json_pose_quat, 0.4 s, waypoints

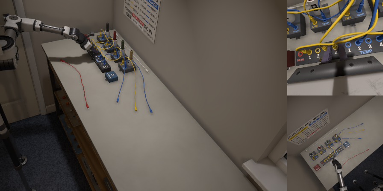R 830 229 905, 65 0 -76, 1 -100 1, 22. Base. Camera 228 -1294 2047, 42 59 -69, 86 -49 10
{"arm": {"position": [0.830, 0.229, 0.905], "rotation": [0.001, 0.938, 0.008, 0.346], "gripper": 0.022}, "base": [0.000, 0.000, 0.000]}

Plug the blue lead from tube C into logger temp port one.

{"arm": {"position": [0.792, 0.227, 0.943], "rotation": [0.002, 0.939, 0.008, 0.343]}}
